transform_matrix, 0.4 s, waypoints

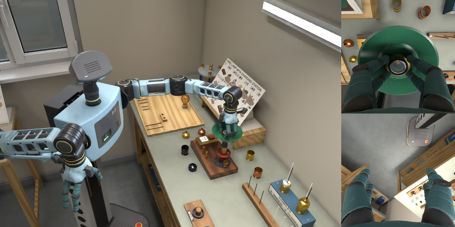R 271 -390 423, 0 0 -100, 0 100 0, 112, tips 19 -66 131, 19 66 131, -19 66 131, -19 -66 131. L 607 281 249, 0 0 -100, 64 -77 0, 33, tips 19 24 130, 19 -25 131, -19 -24 131, -19 25 131. Base. Camera 754 -841 1175, -30 75 -59, 93 37 0
right matrix: -1.000 -0.001 -0.002 0.271 -0.001 1.000 0.001 -0.390 0.002 0.001 -1.000 0.423; gripper: 0.112; thumb: 0.019 -0.066 0.131; index: 0.019 0.066 0.131; middle: -0.019 0.066 0.131; ring: -0.019 -0.066 0.131
left matrix: 0.768 0.640 -0.002 0.607 0.640 -0.768 0.003 0.281 0.000 -0.004 -1.000 0.249; gripper: 0.033; thumb: 0.019 0.024 0.130; index: 0.019 -0.025 0.131; middle: -0.019 -0.024 0.131; ring: -0.019 0.025 0.131
base: 0.000 0.000 0.000

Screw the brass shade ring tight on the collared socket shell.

right matrix: -1.000 -0.001 -0.001 0.271 -0.001 1.000 0.002 -0.390 0.001 0.002 -1.000 0.423
left matrix: 0.933 0.359 -0.002 0.607 0.359 -0.933 0.004 0.281 -0.001 -0.005 -1.000 0.250; gripper: 0.018; thumb: 0.019 0.014 0.128; index: 0.019 -0.007 0.125; middle: -0.019 -0.007 0.125; ring: -0.019 0.007 0.125
